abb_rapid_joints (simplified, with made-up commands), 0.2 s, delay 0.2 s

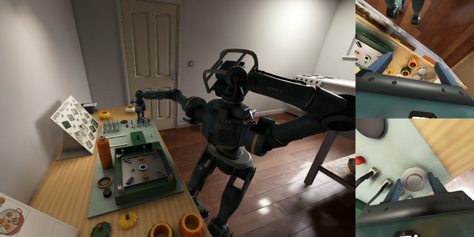R joints 88 116 -87 82 -89 91 18, 167 -701 43, 0 0 -100, -79 -61 0, 66. L joints 155 42 -110 107 142 -102 62, 309 170 327, 0 0 -100, 0 100 0, 110. Torso joints 314. Base. Camera 777 419 618, -62 -67 -42, -74 67 2
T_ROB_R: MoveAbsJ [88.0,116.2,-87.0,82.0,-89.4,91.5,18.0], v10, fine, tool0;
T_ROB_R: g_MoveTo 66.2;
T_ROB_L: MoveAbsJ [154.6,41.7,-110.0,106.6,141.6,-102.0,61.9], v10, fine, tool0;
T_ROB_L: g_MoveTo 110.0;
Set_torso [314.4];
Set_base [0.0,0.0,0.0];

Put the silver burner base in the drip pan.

T_ROB_R: MoveAbsJ [87.0,115.5,-76.3,84.4,-89.8,101.2,21.2], v300, fine, tool0;
T_ROB_R: g_MoveTo 56.4;
T_ROB_L: MoveAbsJ [154.6,41.7,-110.0,106.5,141.6,-102.1,61.9], v10, fine, tool0;
